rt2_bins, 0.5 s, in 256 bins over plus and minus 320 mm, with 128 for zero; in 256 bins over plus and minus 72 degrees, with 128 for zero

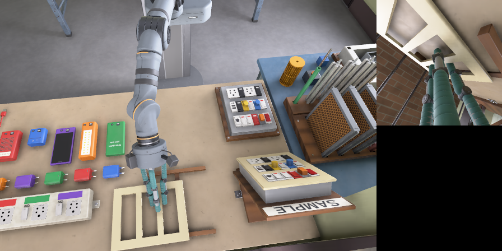R 924 -107 24, 72 2 -69, -69 1 -72, 29. Base. Camera 1081 -36 773, -49 7 -87, 13 99 1

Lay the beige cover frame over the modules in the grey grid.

0 128 128 128 128 128 128 230 128 128 128
